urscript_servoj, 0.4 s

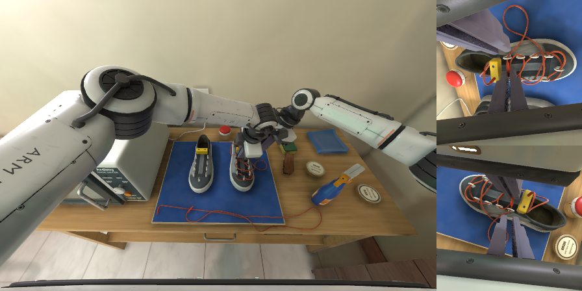R joints 69 38 -75 76 93 -74 -69, 546 -155 123, 0 39 -92, 98 19 9, 11. L joints 94 -15 -119 60 -90 66 -7, 534 -92 117, 30 8 -95, -95 -7 -31, 5. Torso joints 362. Base. Head 0 49. Camera 148 0 608, 66 0 -75, 0 -100 0
servoj([1.2091, 0.6623, -1.3172, 1.3190, 1.6245, -1.2918, -1.2070]) # right
rq_move(233) # right
servoj([1.6402, -0.2652, -2.0777, 1.0515, -1.5792, 1.1502, -0.1139]) # left
rq_move(245) # left
set_torso([0.362])
set_base([0.000, 0.000, 0.0000])
set_head([0.0017, 0.8502])

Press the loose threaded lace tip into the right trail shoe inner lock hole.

servoj([1.2097, 0.6600, -1.3170, 1.3163, 1.6252, -1.2925, -1.2077]) # right
servoj([1.6754, -0.2242, -2.0728, 1.1202, -1.5708, 1.1738, -0.1012]) # left
rq_move(254) # left
set_base([0.000, 0.000, -0.0001])
set_head([0.0005, 0.8485])
